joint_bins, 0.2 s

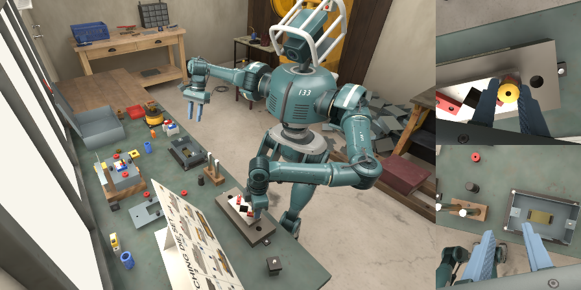R joints 109 78 -84 127 -84 92 41, 385 -301 252, 31 6 -95, 16 -99 -1, 34. L joints 81 28 -86 85 -98 91 -164, 507 118 74, -1 1 -100, 66 75 0, 25. Torso joints 404. Base. Camera 982 382 788, -58 -54 -61, -66 75 -3

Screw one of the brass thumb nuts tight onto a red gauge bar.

128 128 128 128 128 128 128 79 128 128 129 129 127 128 148 92 128 128 128 128
